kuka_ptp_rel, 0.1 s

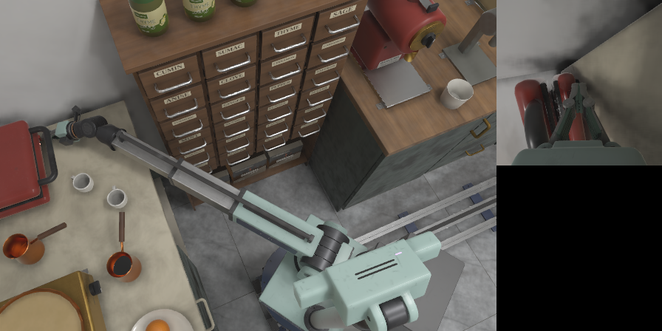R joints -4 92 211 214 45 -36 39, 1111 175 20, 79 48 -39, -33 -21 -92, 0. Torso joints 445. Base. Camera 130 317 1282, 21 -33 -92, -84 -55 0

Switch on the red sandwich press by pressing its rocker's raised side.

PTP_REL {A1 0.09, A2 -0.02, A3 -0.7, A4 -0.7, A5 0.09, A6 -0.06, A7 -0.12}
GRIP(0.1)
